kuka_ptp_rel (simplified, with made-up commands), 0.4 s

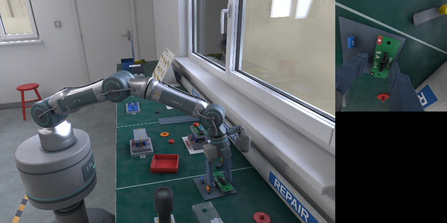R joints 17 64 45 -8 57 58, 800 -263 26, 20 -18 -96, 93 33 13, 55. Torso joints 64. Base. Camera 647 -1026 629, -7 92 -39, 100 5 -5

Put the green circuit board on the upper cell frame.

PTP_REL {A1 -0.04, A2 -0.11, A3 0.19, A4 -0.02, A5 -0.08, A6 0.06}
GRIP(31.7)
